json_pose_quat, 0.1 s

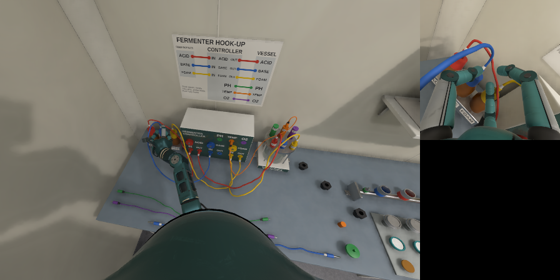R 656 246 186, 97 22 -10, 23 -96 15, 31, tips 0 -24 152, 21 12 152, -21 12 152. Base. Camera 106 -1 815, 61 -1 -79, -1 -100 0
{"arm": {"position": [0.656, 0.246, 0.186], "rotation": [0.023, -0.729, -0.139, -0.670], "gripper": 0.031, "thumb": [0.000, -0.024, 0.152], "index": [0.021, 0.012, 0.152], "middle": [-0.021, 0.012, 0.152]}, "base": [0.000, 0.000, 0.000]}

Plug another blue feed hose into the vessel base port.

{"arm": {"position": [0.630, 0.236, 0.201], "rotation": [0.023, -0.729, -0.138, -0.670], "thumb": [0.000, -0.024, 0.153], "index": [0.021, 0.012, 0.153]}}
